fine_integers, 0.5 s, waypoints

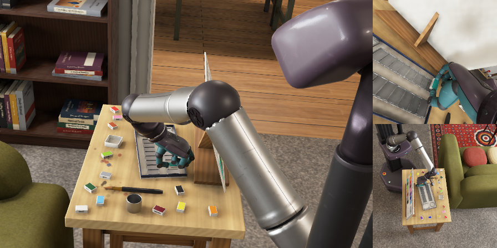R 586 10 21, 1 0 -100, -34 -94 0, 15, tips 17 26 107, 17 67 108, 6 45 63, -10 42 56, -22 42 51. Base. Camera -326 554 818, 72 -45 -52, -48 -87 9
58644,978,2067,-30923,5381,-75,1459,1748,2601,10662,1723,6665,10794,628,4454,6288,-1048,4205,5632,-2185,4151,5098,0,0,0

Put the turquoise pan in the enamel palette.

58750,998,772,-30963,5237,-58,0,1748,2801,10562,1724,6465,10694,631,4456,6279,-1071,4226,5614,-2108,4067,5160,0,-1,0
